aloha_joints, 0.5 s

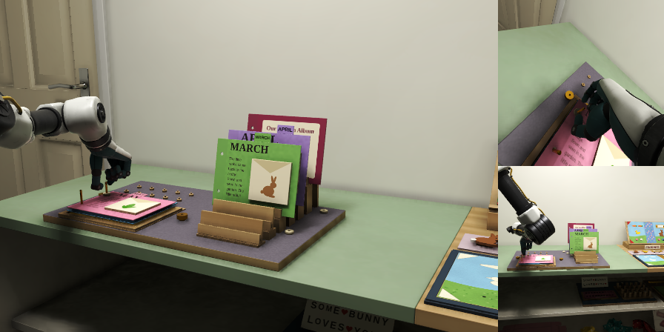R joints -18 35 107 26 -49 20, 372 -378 55, 1 9 -100, 99 -10 0, 16, tips 17 25 106, 17 69 108, 6 43 74, -10 40 66, -21 39 59. Torso joints 432. Base. Camera -801 -975 400, 95 20 -23, 20 -98 -1
[-0.313, 0.608, 1.866, 0.449, -0.856, 0.353, 0.17, 0.017, 0.025, 0.106, 0.017, 0.069, 0.108, 0.006, 0.043, 0.074, -0.010, 0.040, 0.066, -0.021, 0.039, 0.059, 0.432, 0.000, 0.000, 0.000]

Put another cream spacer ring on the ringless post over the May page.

[-0.333, 0.660, 1.927, 0.458, -0.885, 0.410, 0.17, 0.017, 0.025, 0.106, 0.017, 0.069, 0.108, 0.007, 0.043, 0.075, -0.010, 0.040, 0.066, -0.021, 0.039, 0.060, 0.432, 0.000, 0.000, 0.000]
